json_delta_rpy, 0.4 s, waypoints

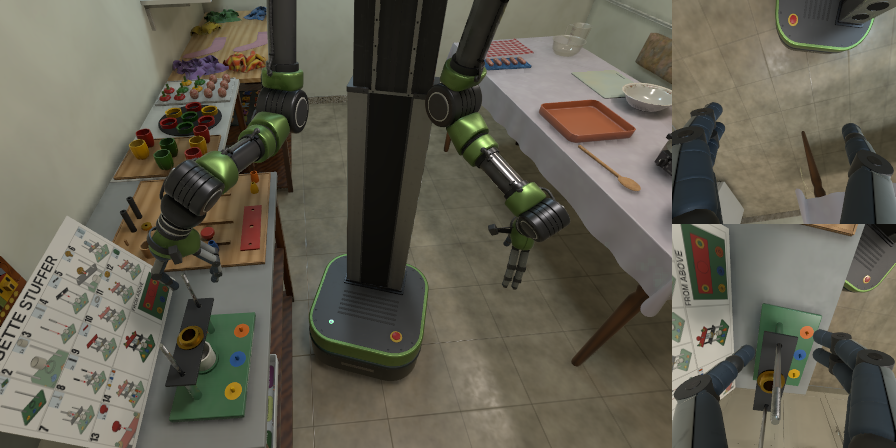R 533 -307 187, -1 2 -100, -58 82 2, 64, tips 0 -41 145, 12 40 147, -12 40 147. L 170 390 24, 0 0 -100, -100 0 0, 126, tips 0 75 145, 12 -74 147, -12 -74 147. Base. Camera 906 117 809, -68 -20 -70, -26 96 -2

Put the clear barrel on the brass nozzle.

{"right": {"position": {"x": -127.6, "y": -78.7, "z": -2.5}, "rotation": {"roll": -0.9, "pitch": 0.0, "yaw": -31.6}, "thumb": {"thumb_x": 0.0, "thumb_y": 0.5, "thumb_z": 0.8}, "index": {"index_x": 0.0, "index_y": 0.6, "index_z": 0.0}, "middle": {"middle_x": 0.0, "middle_y": 0.4, "middle_z": 0.0}}, "left": {"position": {"x": 0.3, "y": 0.2, "z": -0.2}}, "base": {"forward": 0.2, "left": -0.1, "turn_left": 0.0}}
